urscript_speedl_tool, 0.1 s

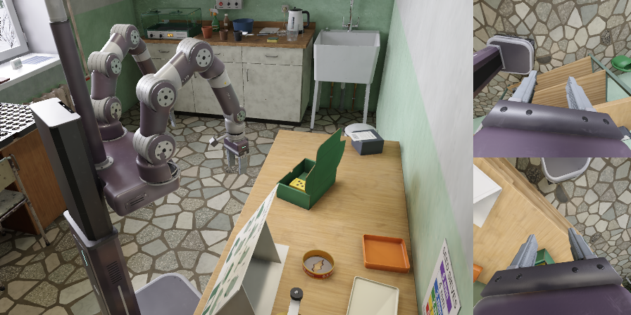R -35 764 1176, -1 100 -1, -59 0 81, 62. L -368 777 1574, 13 99 -7, 78 -5 63, 59. Base. Camera 947, -3 52 85, 100 5 0

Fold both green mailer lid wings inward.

speedl(in_tool([0.000, 0.000, 0.000, 0.00, 0.00, 0.00]), a=5) # right
rq_move(87) # right
speedl(in_tool([0.000, 0.000, 0.000, 0.00, 0.00, 0.00]), a=5) # left
rq_move(96) # left
set_base([0.142, 0.169, -0.64])
